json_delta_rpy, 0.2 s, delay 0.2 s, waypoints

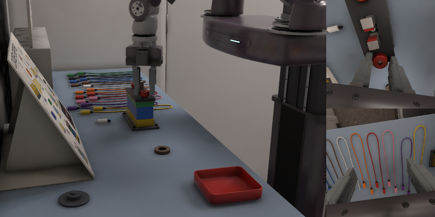R 234 -413 1059, 0 0 -100, 0 100 0, 94. L 339 -87 962, 0 1 -100, -90 44 1, 32. Base. Camera 671 1015 1264, -32 -90 -29, -94 33 1

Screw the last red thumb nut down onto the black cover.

{"right": {"position": {"x": 0.4, "y": -0.4, "z": -0.2}, "rotation": {"roll": -0.1, "pitch": 0.0, "yaw": 0.0}}, "left": {"position": {"x": 0.1, "y": -0.1, "z": -0.1}, "rotation": {"roll": -0.3, "pitch": -0.2, "yaw": 50.8}}, "base": {"forward": 0.5, "left": 0.6, "turn_left": 0.0}}
